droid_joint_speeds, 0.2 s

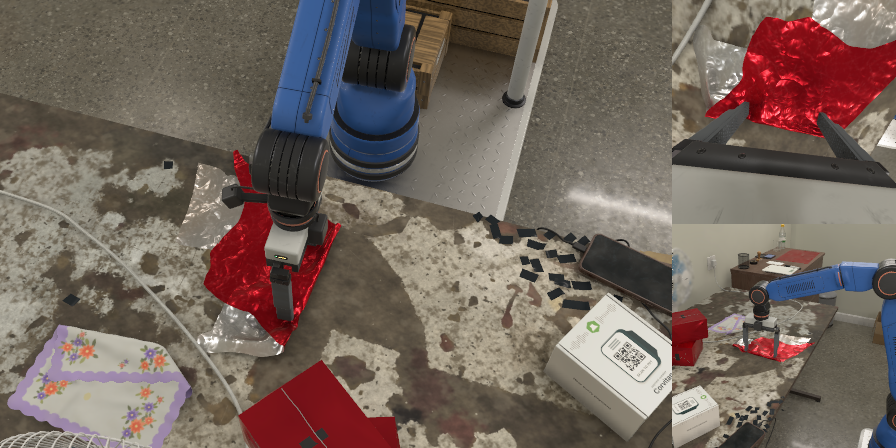R joints -5 12 97 0 70 91, 912 -21 754, 1 0 -100, -100 -6 -1, 127. Camera 1545 244 1914, -53 -17 -83, -30 95 0

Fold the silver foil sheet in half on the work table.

[0.01, 0.01, -0.01, 0.01, 0.00, -0.14, 0.00]
